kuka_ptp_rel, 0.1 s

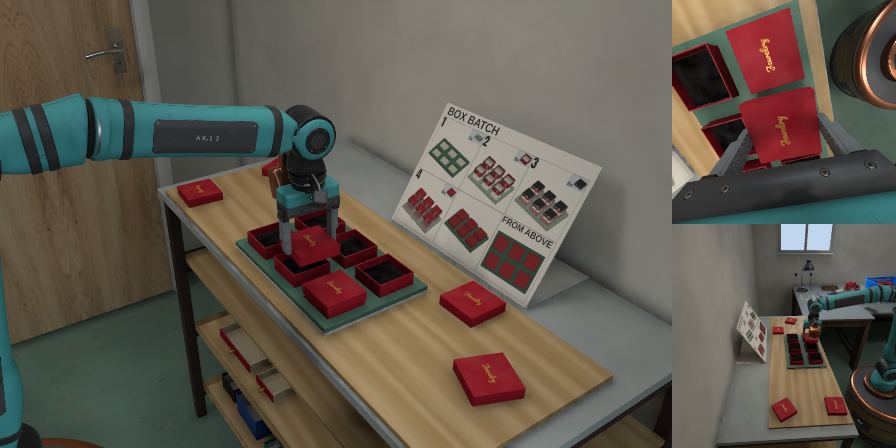R joints -9 2 100 0 77 -90, 671 101 114, 0 0 -100, -98 -17 0, 87. Camera 348 -932 780, 30 81 -50, 94 -34 0

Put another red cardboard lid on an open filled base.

PTP_REL {A1 -0.34, A2 -0.02, A3 0.44, A4 -0.22, A5 -0.45, A6 0.05}
GRIP(85.8)
